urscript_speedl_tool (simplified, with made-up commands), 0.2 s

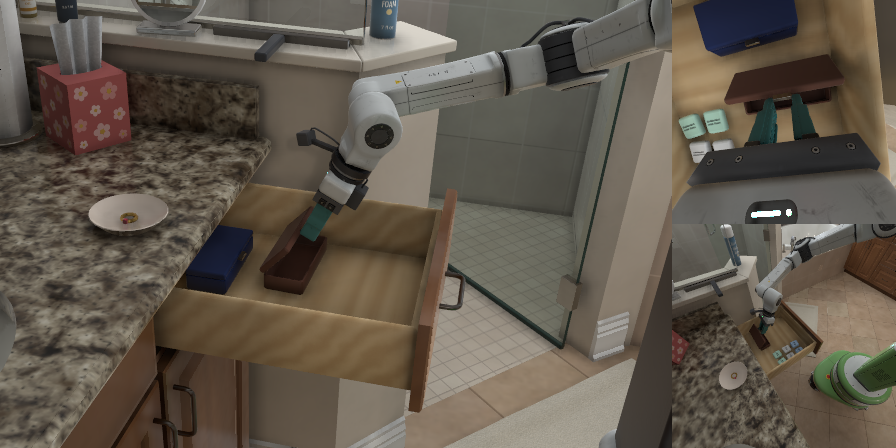R -6 683 1207, -41 91 11, 26 0 97, 24. Camera 773, 2 49 87, 100 -5 0

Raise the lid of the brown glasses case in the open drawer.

speedl(in_tool([0.022, -0.002, -0.008, 0.00, 0.00, 0.00]), a=5)
rq_move(193)
